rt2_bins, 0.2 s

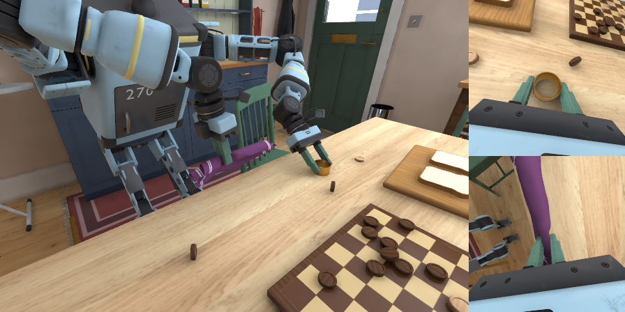R 496 -31 102, 11 19 -98, 99 -13 8, 14. L 630 240 21, 76 -10 -65, -14 -99 -1, 50. Base. Camera 882 -373 388, -63 61 -48, 70 71 -1

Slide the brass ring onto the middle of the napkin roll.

0 128 128 130 128 127 128 238 128 128 128 128 128 128 162 128 128 128
